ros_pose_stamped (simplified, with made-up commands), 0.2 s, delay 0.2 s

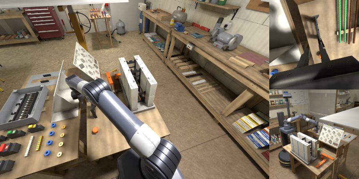R 636 324 229, 0 0 -100, 3 -100 0, 32. Base. Head -20 47. Camera 17 129 920, 64 -24 -73, -35 -94 0
pose: {position: {x: 0.6359, y: 0.3236, z: 0.2293}, orientation: {x: -1.000, y: -0.013, z: -0.001, w: 0.001}}
gripper: {position: 0.0315}
base: {forward: 0.0000, left: 0.0000, turn_left: 0.000}
head: {pan: -0.355, tilt: 0.819}

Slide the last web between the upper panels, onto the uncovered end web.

pose: {position: {x: 0.6356, y: 0.3230, z: 0.2299}, orientation: {x: -1.000, y: -0.013, z: -0.001, w: 0.001}}
base: {forward: 0.0036, left: 0.0152, turn_left: -0.024}
